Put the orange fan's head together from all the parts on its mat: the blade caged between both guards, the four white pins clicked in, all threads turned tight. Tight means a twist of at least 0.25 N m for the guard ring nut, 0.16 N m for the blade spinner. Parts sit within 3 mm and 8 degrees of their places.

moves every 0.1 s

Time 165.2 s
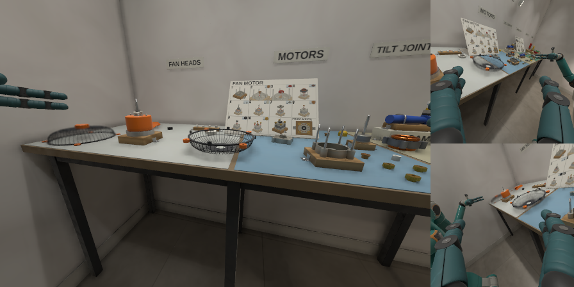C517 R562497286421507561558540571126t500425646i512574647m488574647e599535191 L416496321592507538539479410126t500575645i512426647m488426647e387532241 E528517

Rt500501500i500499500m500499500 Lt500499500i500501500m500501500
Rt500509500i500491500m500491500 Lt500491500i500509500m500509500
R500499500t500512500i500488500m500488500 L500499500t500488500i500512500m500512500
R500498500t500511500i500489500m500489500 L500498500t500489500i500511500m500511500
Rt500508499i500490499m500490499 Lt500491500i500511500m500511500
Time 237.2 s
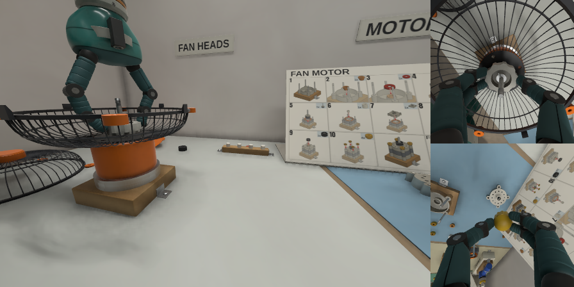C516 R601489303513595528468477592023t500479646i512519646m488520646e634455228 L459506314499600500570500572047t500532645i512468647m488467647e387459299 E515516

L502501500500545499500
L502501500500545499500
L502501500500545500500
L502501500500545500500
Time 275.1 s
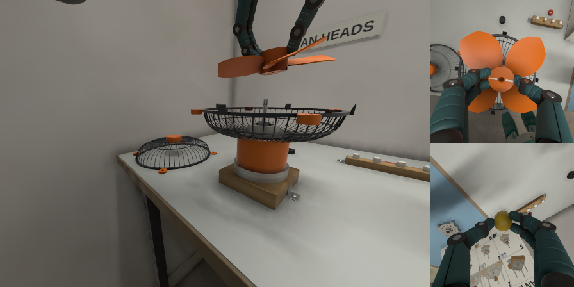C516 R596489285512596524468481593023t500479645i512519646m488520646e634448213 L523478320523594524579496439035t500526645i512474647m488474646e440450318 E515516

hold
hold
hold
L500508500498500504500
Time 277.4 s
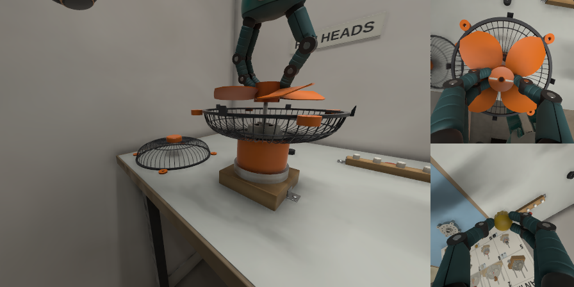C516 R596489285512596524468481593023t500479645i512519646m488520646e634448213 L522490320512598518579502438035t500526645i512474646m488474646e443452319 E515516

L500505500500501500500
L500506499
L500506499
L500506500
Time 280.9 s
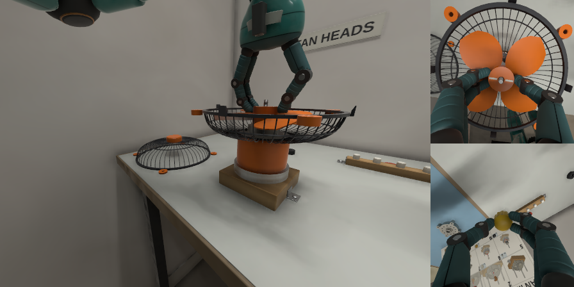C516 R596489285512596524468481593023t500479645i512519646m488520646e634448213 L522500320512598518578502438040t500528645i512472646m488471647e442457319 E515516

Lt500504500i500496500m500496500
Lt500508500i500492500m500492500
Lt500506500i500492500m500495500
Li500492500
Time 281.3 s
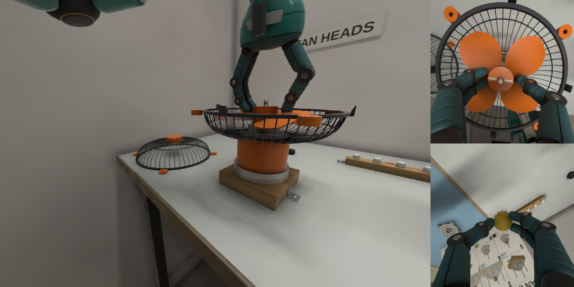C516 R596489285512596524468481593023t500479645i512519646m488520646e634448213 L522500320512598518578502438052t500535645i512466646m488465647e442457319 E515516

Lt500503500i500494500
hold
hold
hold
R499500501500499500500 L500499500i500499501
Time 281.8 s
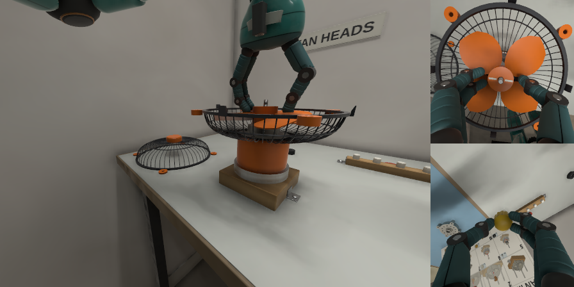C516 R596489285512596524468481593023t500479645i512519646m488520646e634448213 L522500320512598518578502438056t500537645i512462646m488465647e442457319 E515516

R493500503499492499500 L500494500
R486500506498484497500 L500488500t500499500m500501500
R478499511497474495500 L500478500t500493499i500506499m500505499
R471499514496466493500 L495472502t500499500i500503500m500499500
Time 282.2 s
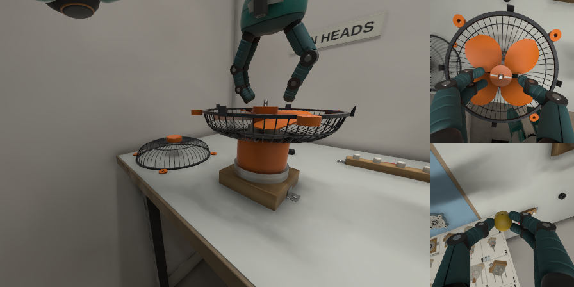C516 R589489288509597524442486580023t500479645i512519646m488520646e634452221 L522493320512598518578502437051t500534645i512464647m488467646e442455319 E515516

R468499515496462492500 L475480508501499501500i500503500m500499500
R467500516496460492500e490509543 L454493515502499502500
R466499516497461493500e489500535 L443500518503500503500
R466499516498461493500t500517493i500492498e487498533 L441500517503500503500
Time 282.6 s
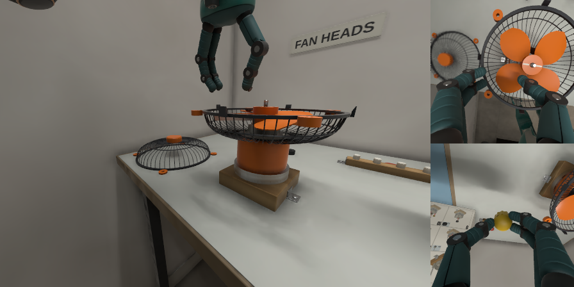C516 R575489295506597524406498535023t500479645i512519646m488520646e630456239 L502490326509597522578506438053t500535645i512465647m488466646e428452317 E515516

R467500515498461493500e485493531 L443501517503500503500
R468500515498461492500e483496532 L443502518503500502500
R468499515498460492500e481492530 L443505518503499502500
R467498516499460493500e481492527 L443507517503499503500
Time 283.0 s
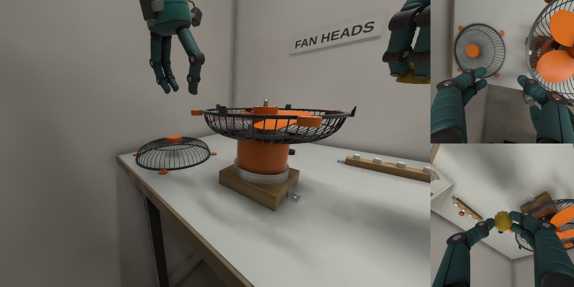C516 R561488301503597524403509477023t500480645i512519647m488521646e623453252 L478491333506596526579511439053t500535645i512465647m488466646e405453309 E515516

R467500515498461493500e480499529 L445516516502500503500
R467499516498461492500e477501531 L447518517503500502500
R467500516497460492500e475495528 L450522516503499502500
R467499516496460492500e474490525 L454521514502499502500
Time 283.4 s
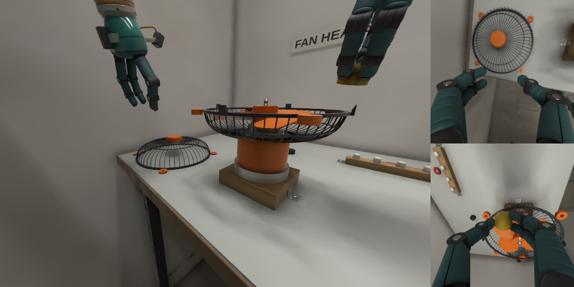C516 R546488308501598521434516427023t500480645i512519647m488521646e613452265 L455499340503595530579516440053t500535645i512465647m488466646e386454296 E515516

R468500515495461493500e471492525 L466517510502500502500
R468501515494461493500e468493525 L478512506
R468500516493461494500e467489522 L490505503
R468500516492461495500i500490497
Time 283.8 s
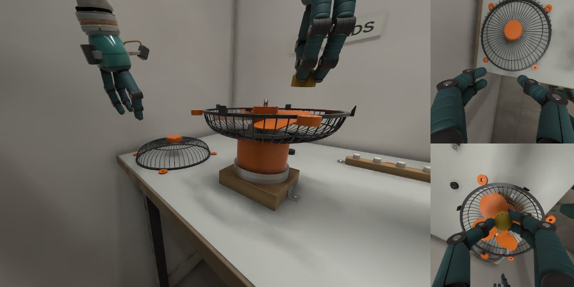C516 R532488314501599511486511402023t500480645i512519647m488521646e599448275 L447503342502595531578518440053t500535645i512465647m488466646e380453289 E515516

R470501515492462496500e466495519 L499501500
R472501515493464498500e466492516
R478500512495472499500e472494512 L500500500
R485500507496481499500e481499508
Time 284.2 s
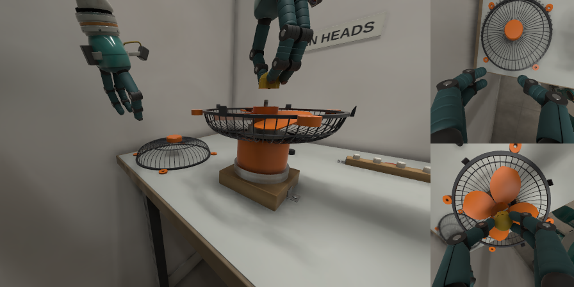C516 R521489319501600501532501405023t500480645i512519647m488521646e585446282 L447503342502595531578518440053t500535645i512465647m488466646e380453289 E515516

R493500503498491500500
R498500501500497500500
hold
hold
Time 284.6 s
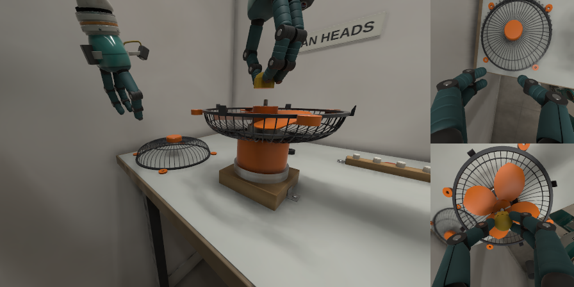C516 R520488320501600501537500407023t500480645i512519647m488521646e583446283 L447503342502595531578518440053t500535645i512465647m488466646e380453289 E515516

hold
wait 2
R501502500500492500500
R502504501500484500500
R503506501500476500500
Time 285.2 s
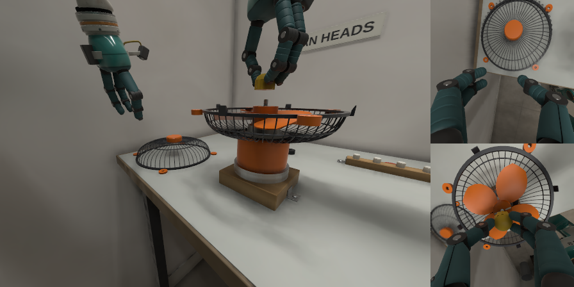C516 R520489320501600501548500412023t500480645i512519647m488521646e583447283 L447503342502595531578518440053t500535645i512465647m488466646e380453289 E515516

R503506502500472500500
R503505502500475499500
R502504501499483499500
R500502500500491500500
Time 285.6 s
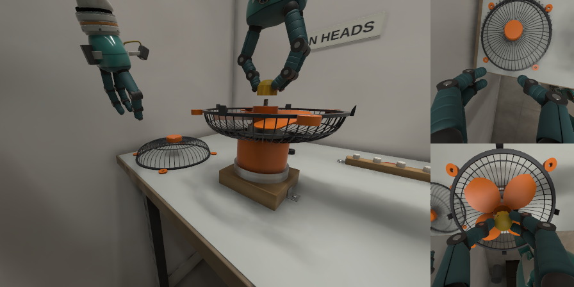C516 R522492320501600500575499434023t500480645i512519647m488521646e584450284 L447503342502595531578518440053t500535645i512465647m488466646e380453289 E515516

hold
R500500500
hold
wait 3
R500501500
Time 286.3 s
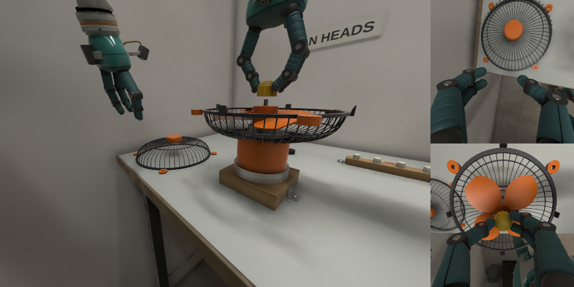C516 R521492320501600501576500435023t500480645i512519647m488521646e584450284 L447503342502595531578518440053t500535645i512465647m488466646e380453289 E515516

R500503500
R500506500
R500508500e501501500
hold
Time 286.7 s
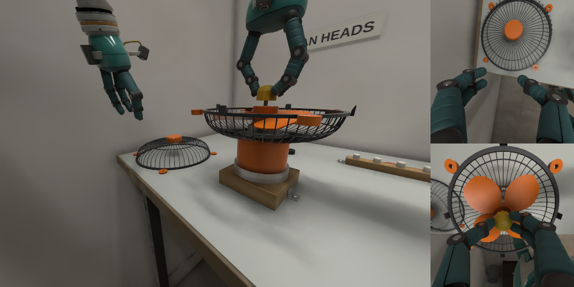C516 R521494321501600501576500435023t500480645i512519647m488521646e584450284 L447503342502595531578518440053t500535645i512465647m488466646e380453289 E515516

hold
hold
R500500500500510500500
R501501500500527500500
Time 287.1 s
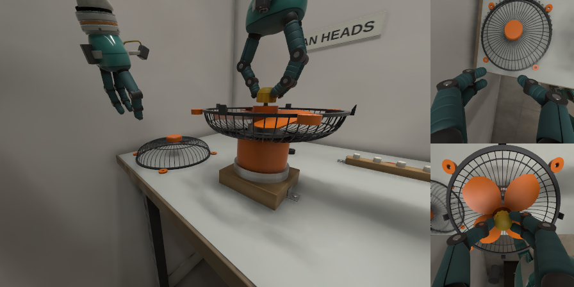C516 R521494321501600501573500431023t500480645i512519647m488520646e584450284 L447503342502595531578518440053t500535645i512465647m488466646e380453289 E515516

R501501500500540501500
R501501500500545501500
R501501499500546500500
R501501499500545500500
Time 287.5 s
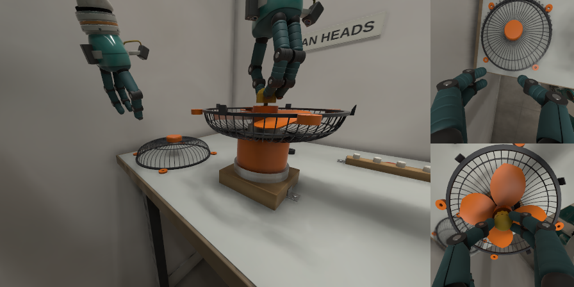C516 R522495321501600500519500402023t500479645i512519647m488520646e585450284 L447503342502595531578518440053t500535645i512465647m488466646e380453289 E515516

R501501500500545500500
R501502500500545501500
R501502499500546501500
R501501499500546500500
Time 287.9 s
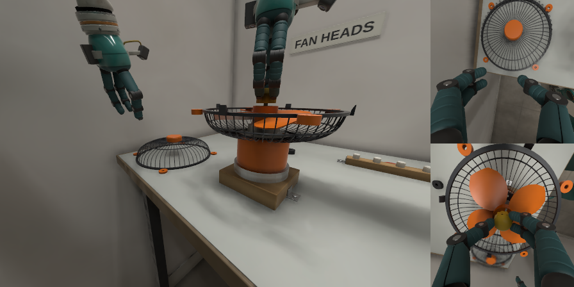C516 R522495321500600499454499411023t500479645i512519647m488520646e585449283 L447503342502595531578518440053t500535645i512465647m488466646e380453289 E515516

R501501500500545500500
R501502499500545500500
R501501499500546500500
R501501499500546500500
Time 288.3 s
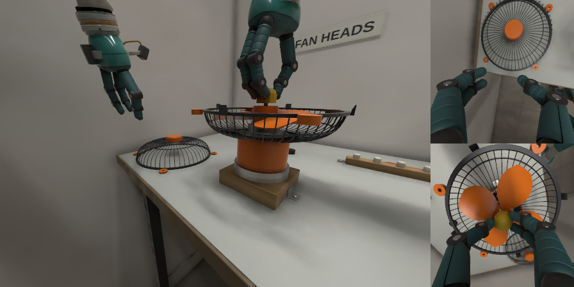C516 R522495320500600499409499459023t500479645i512519647m488520646e585448283 L447503342502595531578518440053t500535645i512465647m488466646e380453289 E515516

R501502499500545500500
R501502499500545500500
R501502499500545500500t500516494i500490496
R501501499500546500500
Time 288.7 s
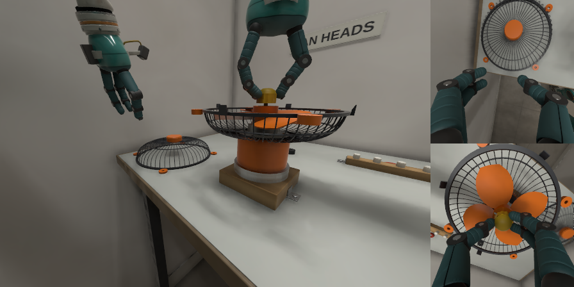C516 R522495320499600499403500524023t500480645i512519647m488521646e586448283 L447503342502595531578518440053t500535645i512465647m488466646e380453289 E515516

R501501499500546500500
R501501499500546500500
R501501499500545500500
R501501499500545500500
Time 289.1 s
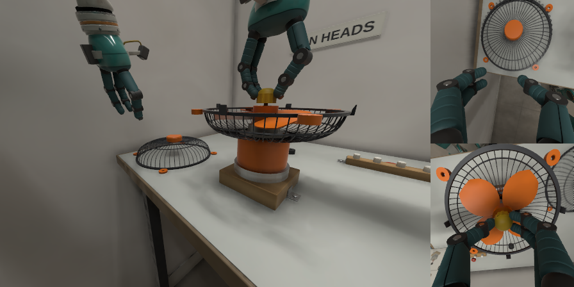C516 R522495320499600500439500579023t500480645i512520646m488521646e586446282 L447503342502595531578518440053t500535645i512465647m488466646e380453289 E515516

R501501499500546500500
R501501499500546500500
R501501499500545501500
R501501499500545501500
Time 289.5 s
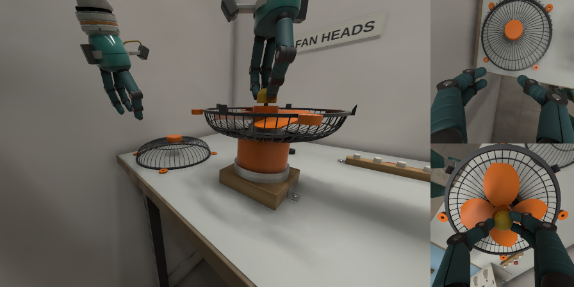C516 R521495320499600500501500600023t500480645i512520646m488521646e586445282 L447503342502595531578518440053t500535645i512465647m488466646e380453289 E515516

R501501499500546500500
R501502499500546500500
R501502499500545500500
R501502499499545501500
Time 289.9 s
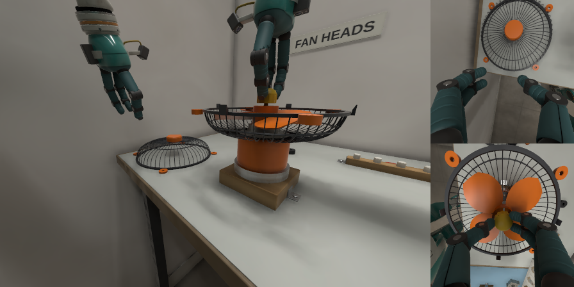C516 R521495320499600501563499578023t500480645i512520646m488521646e586443281 L447503342502595531578518440053t500535645i512465647m488466646e380453289 E515516

R501501499499545501500
R501501499500545500500
R501501499500546500500
R501501499500546500500
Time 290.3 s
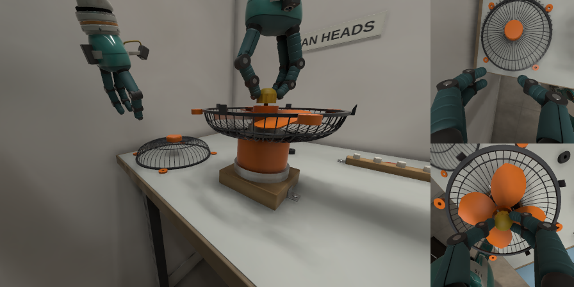C516 R521495320500600501598500521023t500480645i512520646m488521646e585441281 L447503342502595531578518440053t500535645i512465647m488466646e380453289 E515516

R501501499500542501500
R501501499500527500500
hold
hold
